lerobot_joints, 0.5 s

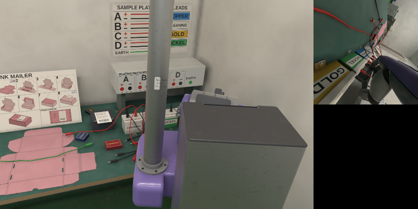R joints 18 65 90 75 -79 160, 649 26 112, 84 48 -27, -53 84 -15, 5, tips 17 30 104, 18 65 105, 6 36 84, -9 31 78, -18 32 70. Torso joints 689. Base. Camera -641 176 819, 88 -1 -47, 2 -100 5
{"j1.pos": 17.9, "j2.pos": 65.0, "j3.pos": 90.4, "j4.pos": 75.2, "j5.pos": -79.3, "j6.pos": 159.7, "grip.pos": 5, "thumb_x.pos": 17.4, "thumb_y.pos": 30.4, "thumb_z.pos": 104.0, "index_x.pos": 18.0, "index_y.pos": 65.0, "index_z.pos": 104.8, "middle_x.pos": 6.4, "middle_y.pos": 36.0, "middle_z.pos": 83.8, "ring_x.pos": -8.6, "ring_y.pos": 31.2, "ring_z.pos": 77.8, "little_x.pos": -18.4, "little_y.pos": 32.4, "little_z.pos": 69.6, "t1.pos": 688.7, "forward.pos": 0.0, "left.pos": 0.0, "turn_left.pos": 0.0}

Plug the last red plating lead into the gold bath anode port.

{"j1.pos": 18.7, "j2.pos": 74.8, "j3.pos": 114.7, "j4.pos": 35.6, "j5.pos": -88.8, "j6.pos": 159.1, "grip.pos": 5, "thumb_x.pos": 17.7, "thumb_y.pos": 30.1, "thumb_z.pos": 103.8, "index_x.pos": 18.0, "index_y.pos": 64.7, "index_z.pos": 104.6, "middle_x.pos": 6.4, "middle_y.pos": 36.2, "middle_z.pos": 86.4, "ring_x.pos": -8.6, "ring_y.pos": 31.2, "ring_z.pos": 77.7, "little_x.pos": -18.1, "little_y.pos": 32.3, "little_z.pos": 70.6, "t1.pos": 688.7, "forward.pos": 0.0, "left.pos": 0.0, "turn_left.pos": 0.0}
